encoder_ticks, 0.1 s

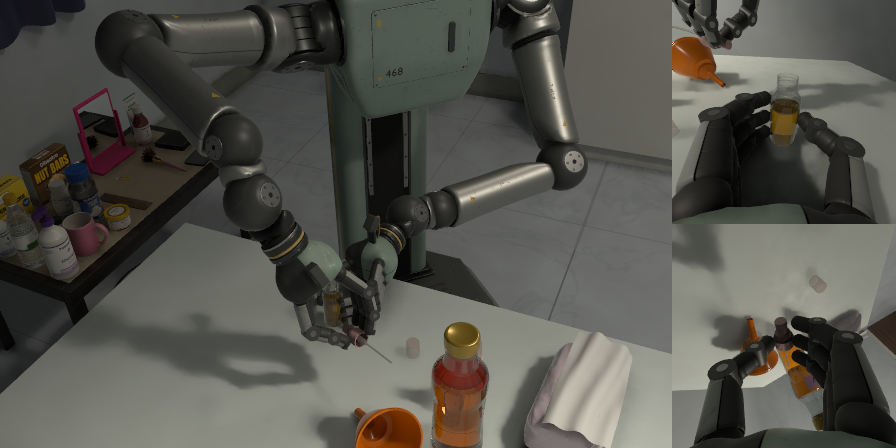R joints -51 121 43 96 -42 26 31, 623 -322 833, 32 42 -85, -29 90 34, 19, tips 0 -20 145, 23 17 147, 0 17 147, -23 15 146. L joints 39 5 -88 96 24 -29 124, 482 -303 756, 60 -79 -12, -80 -60 -1, 30, tips 0 24 145, 23 -23 147, 0 -23 147, -23 -23 147. Torso joints 530. Camera 1321 -527 1551, -78 22 -59, 31 95 -6
1469,3429,2533,3138,1569,2348,2396,19,0,-20,145,23,17,147,0,17,147,-23,15,146,2489,2103,1051,3142,2324,1720,3453,30,0,24,145,23,-23,147,0,-23,147,-23,-23,147,530

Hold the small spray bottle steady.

1488,3335,2556,3177,1556,2325,2575,16,0,-18,145,23,17,147,0,15,147,-23,16,146,2489,2103,1051,3142,2325,1720,3453,15,0,19,143,23,-21,147,0,-21,147,-23,-19,146,530
